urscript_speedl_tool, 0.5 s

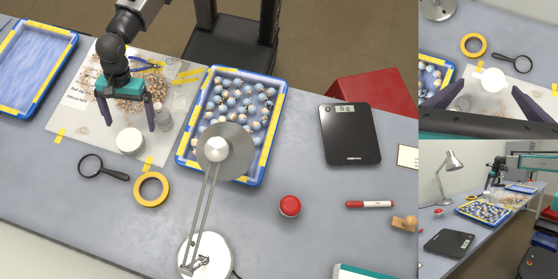R -318 946 469, -6 94 -33, -98 0 18, 128. Camera 1078, -7 92 40, 100 8 0

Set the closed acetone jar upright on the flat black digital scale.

speedl(in_tool([-0.012, 0.022, 0.005, -0.02, 0.00, 0.03]), a=5)
rq_move(1)
